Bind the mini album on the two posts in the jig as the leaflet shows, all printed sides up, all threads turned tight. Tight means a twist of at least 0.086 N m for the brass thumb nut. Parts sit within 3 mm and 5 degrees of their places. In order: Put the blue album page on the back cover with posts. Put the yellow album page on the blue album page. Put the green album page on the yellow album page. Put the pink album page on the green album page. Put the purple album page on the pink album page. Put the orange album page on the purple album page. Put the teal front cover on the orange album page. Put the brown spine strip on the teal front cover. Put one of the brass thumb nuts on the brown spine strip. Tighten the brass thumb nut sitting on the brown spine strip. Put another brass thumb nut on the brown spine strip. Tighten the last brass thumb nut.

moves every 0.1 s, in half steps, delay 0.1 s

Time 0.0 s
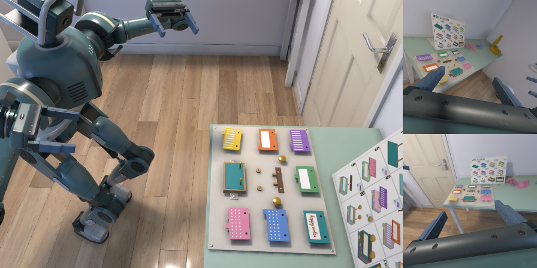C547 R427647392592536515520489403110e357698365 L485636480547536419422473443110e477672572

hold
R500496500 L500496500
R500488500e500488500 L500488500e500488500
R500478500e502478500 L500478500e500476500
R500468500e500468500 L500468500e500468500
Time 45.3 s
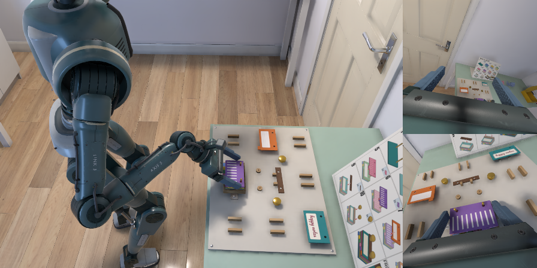C547 R529718415578563498496501400099e431689365 L507589518586536465474473407110e444625586

hold
R500500500500500500510
R500500500500500500509
hold
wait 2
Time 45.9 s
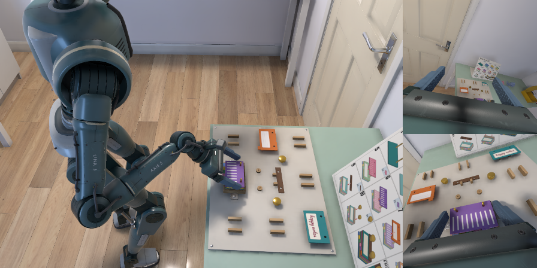C547 R529718415578563498496501400108e431689366 L507589518586536465474473407110e444625586

hold
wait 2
R503474503e507504506
R508454510
R524464537
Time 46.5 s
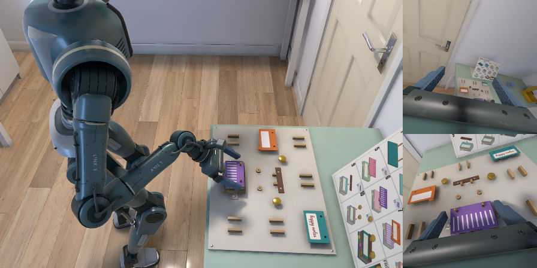C547 R530714416578563498496501400108e432690366 L507589518586536465474473407110e444625586

R542484564500500502500
R553498577
R557508580e564534584
R555512579500500502500e559528587
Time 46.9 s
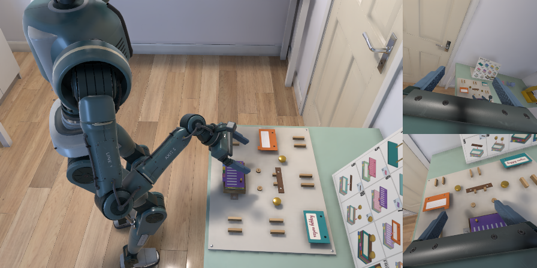C547 R539711430577563498496501400108e447698381 L507589518586536465474473407110e444625586

R554512581e558516582
R554512581e555508577
R551510576e550502572
R542508564
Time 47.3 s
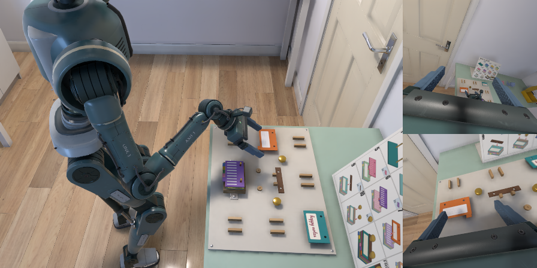C547 R550713445577564497496500400108e457700395 L507589518586536465474473407110e444625586

R532506547
R517504525
hold
hold
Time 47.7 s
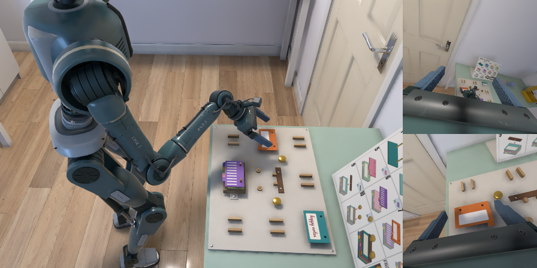C547 R558715456577564497496500400108e464700405 L507589518586536465474473407110e444625586

hold
R500500500500500502500
hold
R506508499
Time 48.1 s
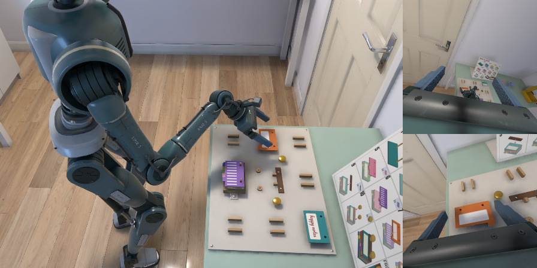C547 R558714456577564497496500400108e465700405 L507589518586536465474473407110e444625586

R517524496
R521530497
R513530499
R504524499
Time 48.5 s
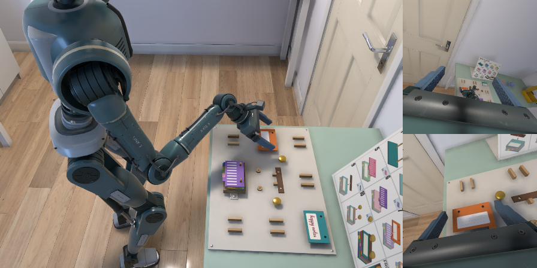C547 R561719455577564497496500400108e466699405 L507589518586536465474473407110e444625586

R500514500
hold
hold
R500500500500500500488
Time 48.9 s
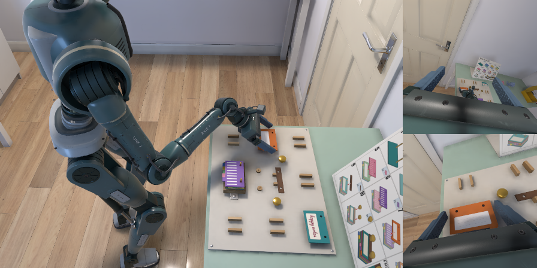C547 R561722455577564497496500400108e465699405 L507589518586536465474473407110e444625586

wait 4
R500500500500500500496
hold
hold
R500478500
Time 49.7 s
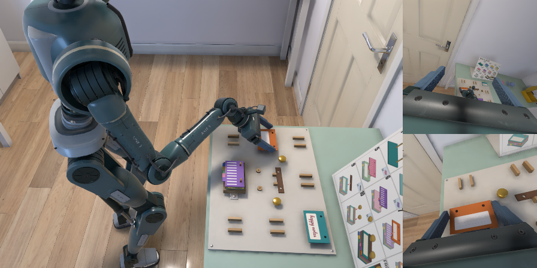C547 R561722455577564497496500400099e465699405 L507589518586536465474473407110e444625586

R497456495
R480452474e490502481
R460458453
R445474437
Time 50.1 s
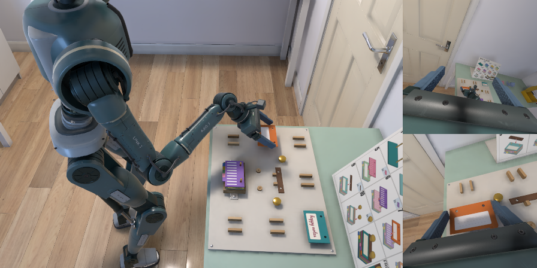C547 R558714451577564497496500400099e463700400 L507589518586536465474473407110e444625586

R439490431
R436496426
R436496426500500502500e435492428
R436496426500502502500e430484431
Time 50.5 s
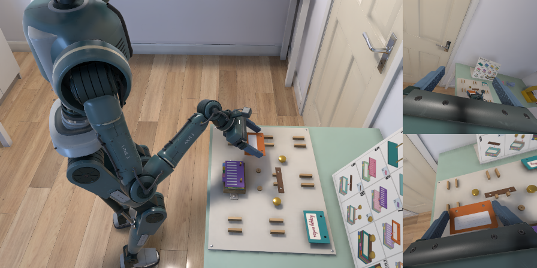C547 R544711436576564497496500400099e450699384 L507589518586536465473473407110e444625586

R436498426500502502500e431476427
R441498432e435468430
R447500440e439466440
R462508455
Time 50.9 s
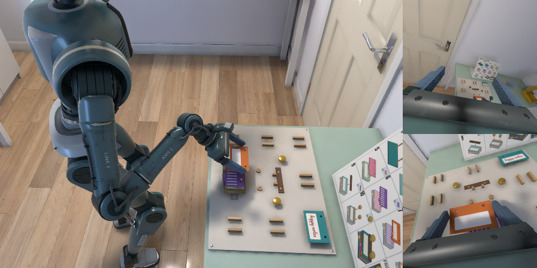C547 R530710421576565497496501400099e435692369 L507589518586536465474473407110e444625586

R476514471
R491510487
R497504497
hold
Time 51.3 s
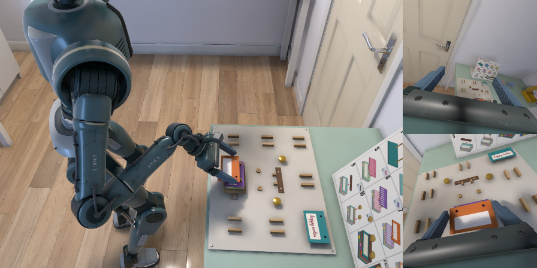C547 R525712416576565497496501400099e430689365 L507589518586536465474473407110e444625586

R500500500
R502500500
R511502499
R517502498
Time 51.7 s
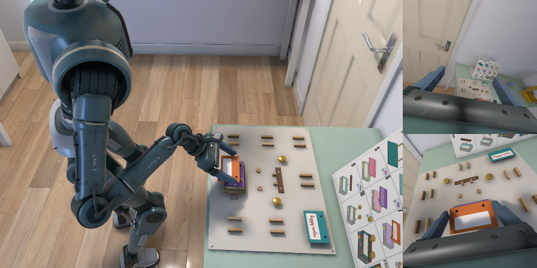C547 R526713416575566497496501400099e431689365 L507589518586536465474473407110e444625586

R519502498
R515502499
R508504500
R502504500
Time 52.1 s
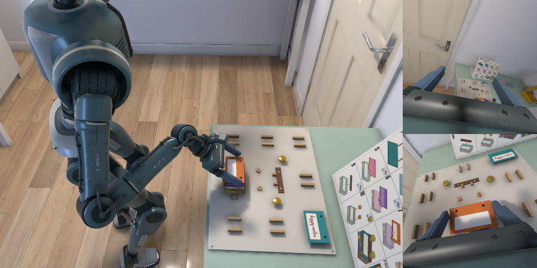C547 R529713415575566497496500400099e434690366 L507589518586536465474473407110e444625586

R500508500
R500512500
R500516500
R500516500
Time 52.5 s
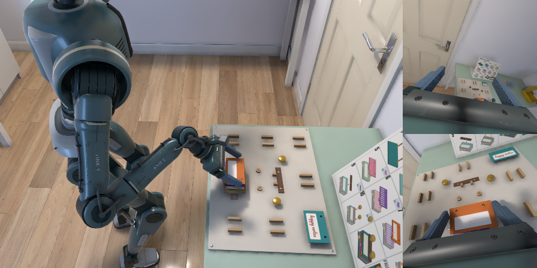C547 R529715415576565497496501400099e433690366 L507589518586536465474473407110e444625586

R498512500
R500512500
R502506500501500502500
R500500500
